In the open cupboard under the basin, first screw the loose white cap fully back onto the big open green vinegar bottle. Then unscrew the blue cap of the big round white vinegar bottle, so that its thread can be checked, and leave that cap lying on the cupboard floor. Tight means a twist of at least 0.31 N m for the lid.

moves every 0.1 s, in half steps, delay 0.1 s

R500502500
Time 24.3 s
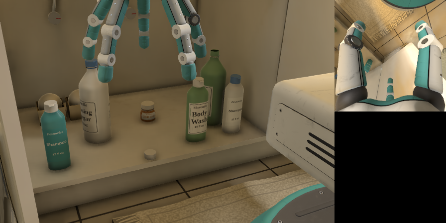C525 R491536372500600500408500461158t500410647i585472647m553573647r447573647l415472647e571420340

R500504500
R502514500e500512500
R502528500e502526500
R502538500e502538500
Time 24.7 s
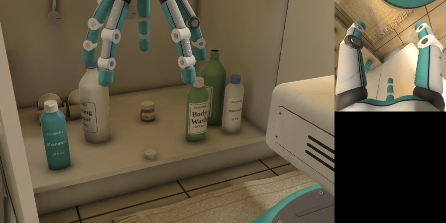C525 R491541372500600500408500461158t500410647i585472647m553573647r447573647l415472647e570422340

R500546500e498542500
R500552500e496542503
R500548500e498542500
R500546500e500542500
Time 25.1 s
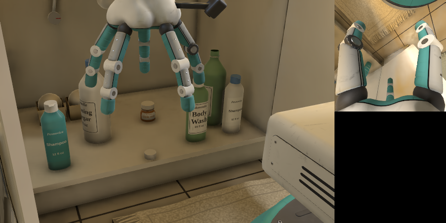C525 R491550372500600500408500461158t500410647i585472647m553573647r447573647l415472647e570432340

R500544500e500542500
R502542500e502540500
R502538502e504540499
R500540502e502540500
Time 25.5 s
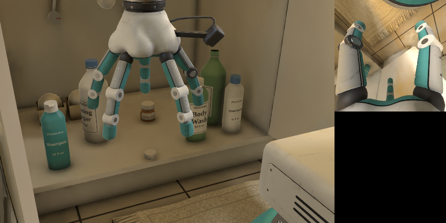C525 R491560372500600500408500461158t500410647i585472647m553573647r447573647l415472647e570441340

R500540500e502540500
R500542500e500540500
R500540500e502540500
R500542500e502540500
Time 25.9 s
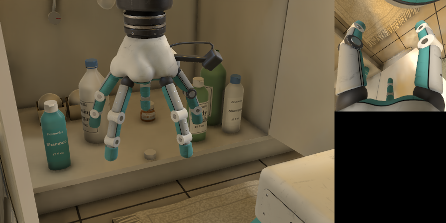C525 R491568372500600500408500461158t500410647i585472647m553573647r447573647l415472647e570450340

R502542500e502540500
R502540500e502540500
R500532500e506540497
R500520500e508530497
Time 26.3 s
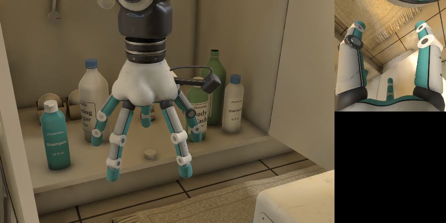C525 R491577372500600500408500461158t500410647i585472647m553573647r447573647l415472647e570459340

hold
hold
hold
hold
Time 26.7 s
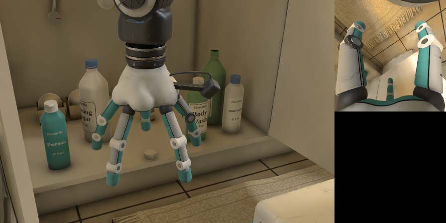C525 R491577372500600500408500461158t500410647i585472647m553573647r447573647l415472647e571460340

hold
Ri501500500l499500500
Ri506498497l494498497
Ri515495492l485495492
Ri517494490l483494490
Ri520494487l480494487
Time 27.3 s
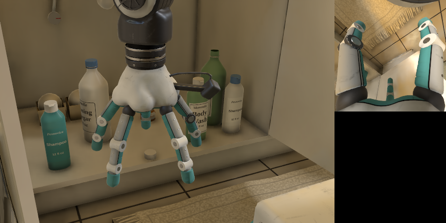C525 R491577372500600500408500461158t500410647i600467639m553573647r447573647l400467639e571460340

Ri515495489l485495489
Ri510497492l490497492
hold
hold
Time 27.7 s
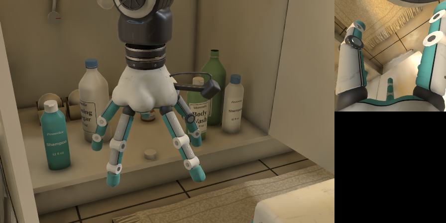C525 R491577372500600500408500461158t500410647i612464630m553573647r447573647l388464630e571460340

R501502520502504502500t500502500m499498500r501498500
R504502544506506503500t500506500m497495500r503495500
R506504568509510505500t500509500m495493500r505493500
R506508586511516507500t500510500m494492500r506492500
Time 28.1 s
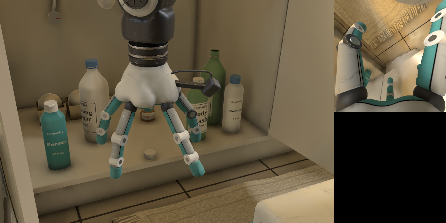C525 R492577383498600505406499467149t500418647i612463630m549567647r451567647l388463630e570460341

R505510594513520506500t500510500m494492500r506492500
R505512596515520506500t500507500m493491500r507491500
R505516596515522506500t500506500m494491500r506491500
R505520594515524506500t500505500m494491500r506491500
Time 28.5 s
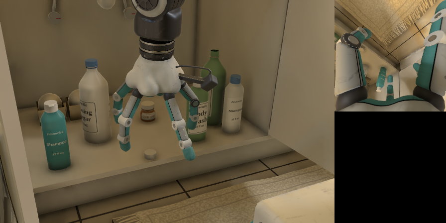C525 R493580402495599514402498480128t500426647i613463630m542558647r458558647l388463630e567462346

R503524592515524506500t500506500m494491500r506491500
R501526591517526506500t500507500m493491500r507491500
R501532591519526507500t500508500m493491500r507491500
R498536589521524509500t500508500m493491500r507491500
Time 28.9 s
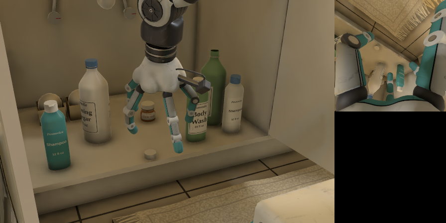C525 R494585422495596526400495499106t500435647i613463629m534547647r466547647l387463630e561465354

R494542586523520509500t500508500m493491500r507491500
R493546580526516511500t500508500m493491500r507491500
R491544566526510511500t500508500m493490500r507490500
R489540550523504509500t500509500m493490500r507490500
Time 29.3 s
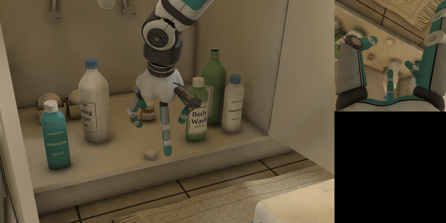C525 R493595441493589545401487509078t500446647i613463629m526535647r474535647l387463630e554470363

R488538542523500509500t500510500m493490500r507490500
R490538532521498509500t500511500m496495500r504495500
R491536521519496507500t500511500m497496500r503496500
R493536519519494505500t500511499
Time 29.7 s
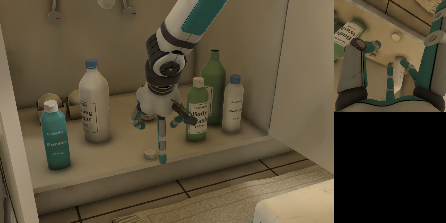C525 R491603448488581557402482505058t500459647i613463629m520528647r480528647l387463630e549475368

R492538517517492506500t500502499m499498499r502498499
R494540515517492506500t500506498i499500501m496495498r504495498l501500501
R494542513517492506500t500501500i500500499m500499499r500499499l500500499
R494542513517492504500t500504500r499500500
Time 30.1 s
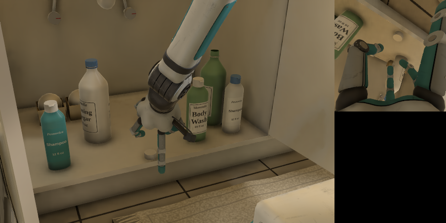C525 R490611452482574565402479498049t500464646i612464630m518525646r482525646l388464630e543480373

R494542513517492504500t500503501m501502501
R494544513517492506500t500501500i502499498m499499500r501499500l498499498
R495542511515492506500t500506498i501500499m496495498r504495498l499500499
R499524504t500500501i504499496m500501500r500501500l496499496
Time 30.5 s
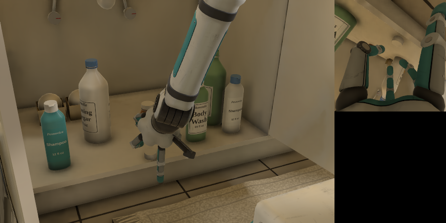C525 R489620455476565572403477489045t500468645i609465633m517524645r483524645l391465633e538488378

R500508500t500501501m501502501r499502501
R500500500502500502500i504499496l496499496
hold
R500500500500500500500
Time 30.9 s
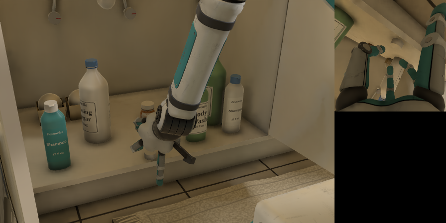C525 R489620455475564573404476489049t500467647i609465633m519526647r481526647l391465633e537489379

hold
hold
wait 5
R500512502t500501500m500499500r500499500
R499524506t500504499i503499497m498497499r502497499l497499497
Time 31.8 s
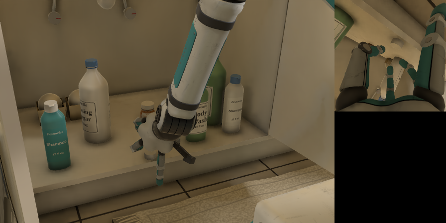C525 R488621455476564573404476489049t500467647i609465633m519527647r481526647l391465633e537490379

R497536510t500502500i504498496m499499500r501499500l496498496
R497542510
R497532510t500499500
R499518506
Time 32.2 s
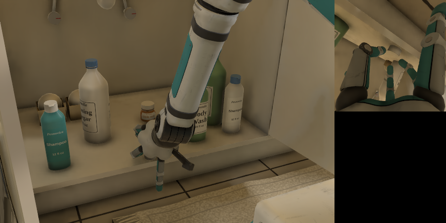C525 R488628457476564573404476489046t500470647i610464632m518525647r482525647l390464632e534496383

R500508502i504499496l496499496
R500504500
hold
Rt500501500i502499498m499498500r501498500l498499498
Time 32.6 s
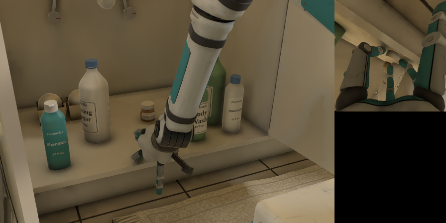C525 R488630457476564573404476489046t500469646i611464631m518525647r482525647l389464631e533497384

R500500500t500505500m497496500r503496500
Rt500508500m497496500r503496500
Rt500505500i502500498m497495500r503496500
Rt500505500m497495500r503496500l498500498
Rt500504500m497495500r503496500
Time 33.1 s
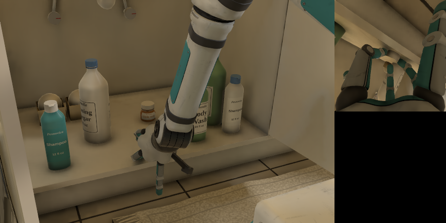C525 R488630458476564573404476489035t500475646i611464631m515521647r485521647l389464631e533497384

Rt500503499i502500498m498498499r501498499
Rt500506497i499500501m497495497r502497498l501500501
Ri496501504m497495496l504501504
Rt500507497i494502505m496493496r503496498l506502505
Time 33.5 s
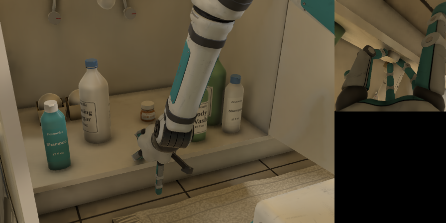C525 R488630458476564573404476489030t500478646i608465633m514521647r487517645l391465633e533497384

Ri493502505l507502505
Ri494502504m497492497l506502505
Ri494502504l506502504
R500498500i493502504l506502504
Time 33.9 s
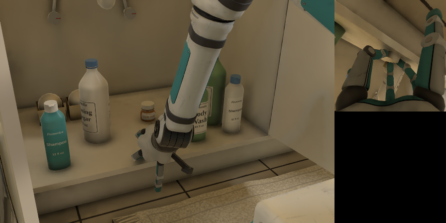C525 R488630458476564573404476489027t500478646i601467639m513521647r490514644l398467638e533497384

R502480498i493502504l504501502
R501456496t500505498l504501502
R500428498502504502500i495502503l504501502
R502410502502508502500i495502502l505502503
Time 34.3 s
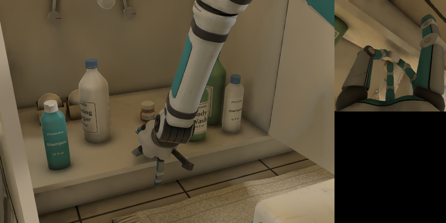C525 R488623457476564573404476489027t500478646i594469643m514521647r490514644l404468642e537490380

R505402505500512500500
R509402507498514498500
R512402510498518498500
R514404516500524500500
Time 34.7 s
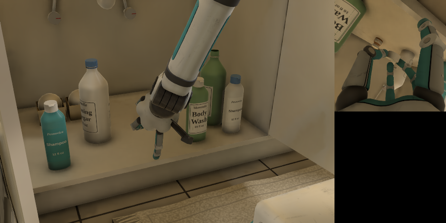C525 R490599459484564575403476500027t500478646i590471645m514521647r490514644l408470644e546478370

R523410523500526498500
R536418529497526496500
R554430537495524497500
R567444543498518498500
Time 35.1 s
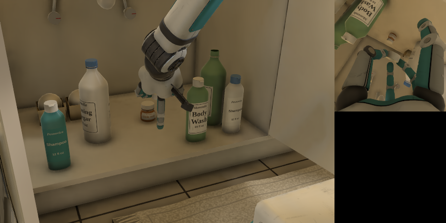C525 R498581465499566575404478518027t500478646i590471644m514521647r490514644l408470644e553471365

R573454548498514498500
R576460552498512498500
R576464554500510498500
R576468554500508498500
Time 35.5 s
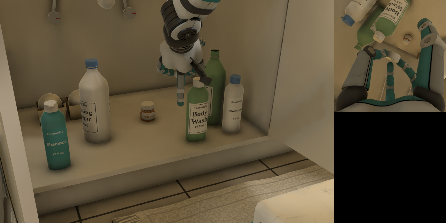C525 R513572474506567574406479526027t500478646i590471644m514521647r490514644l408470644e561468365

R577472558500508498500
R575476562500506500500
R568484567502506500500
R557490575504506501500
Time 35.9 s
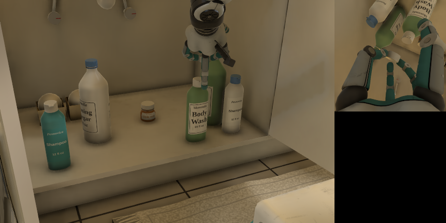C525 R530566487510567574407479531027t500478646i590471644m514521647r490514644l408470644e567468369

R534496586505504503500
R513498591505504503500
R501502577504502501500
R496502555
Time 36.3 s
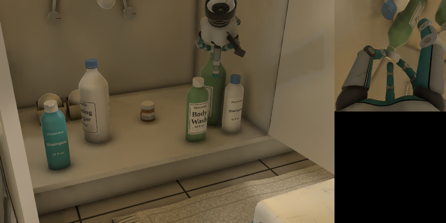C525 R537565507511565575409477534027t500478646i590471644m514521647r490514644l408470644e566474379

R494500529502500502500
hold
R500500500502500500500
hold
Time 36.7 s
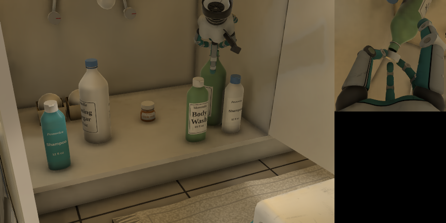C525 R536565511511565576409476534027t500478646i590471644m514521647r490514644l408470644e565476382

hold
hold
hold
Ri499500501m498491497l501500500
hold
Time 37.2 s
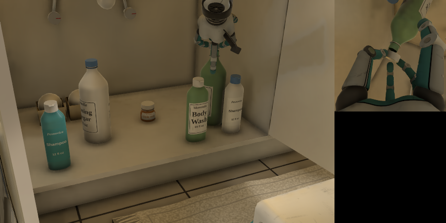C525 R536565511511564576409476533027t500478646i590471645m514521647r490514644l409470645e565476382

hold
R504506518m496492496l502501500
R509510533
R508512525
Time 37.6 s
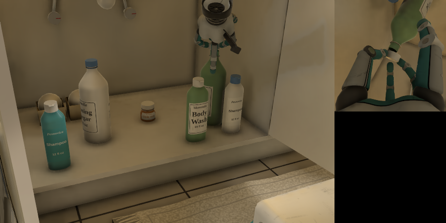C525 R537566514511564576409476533027t500478646i589471645m515520647r490514644l411471645e565478385

R503512510
R500512502
R500514498
R499510496
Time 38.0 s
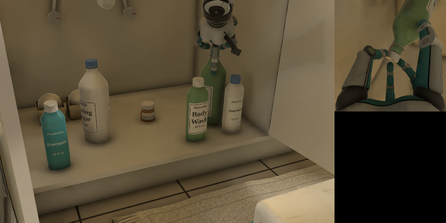C525 R537569516511564576409476533027t500478646i589471645m514520647r490514644l412471645e564479386

R501510496
R501510496
R499508496
R499504496
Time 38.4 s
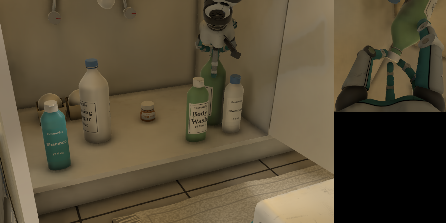C525 R537570515511564576409476533027t500478646i589471645m514520647r490514644l412471645e564479386

R500504498
R500502500
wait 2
Rt500502499m500495499r498503502
Rt500488504i499500500m510509504r488517507l501500501
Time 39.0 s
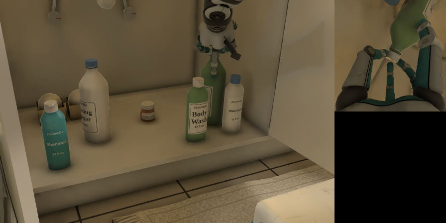C525 R537571515511564576409476533027t500478646i589471645m514520647r490514644l412471645e564480386

Rt500463507i498501501m525531506r473537508l502500501
Rt500444503i497501501m530541503r468544504l503501502
Rt500450498m530543497r469543497
Rt500469495m520529494r479529494
